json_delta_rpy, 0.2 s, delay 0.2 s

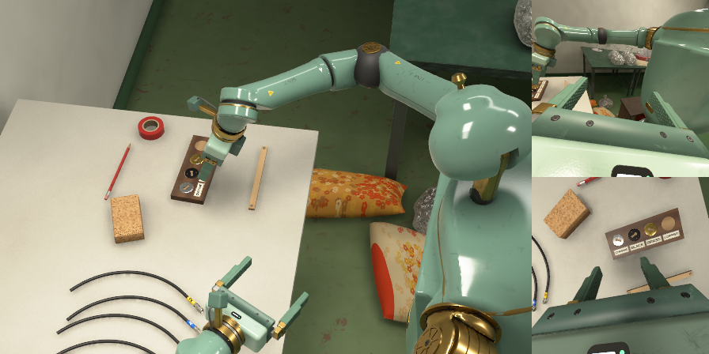R 638 -239 120, 35 0 -94, -3 -100 -1, 68. L 391 126 286, -34 -94 -7, -94 35 -4, 110. Camera 156 936 1564, 19 -62 -76, -96 -28 -1

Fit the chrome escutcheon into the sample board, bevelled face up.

{"right": {"position": {"x": -0.4, "y": -0.2, "z": 0.7}, "rotation": {"roll": -0.1, "pitch": -0.1, "yaw": 0.2}, "grip": 0.64}}
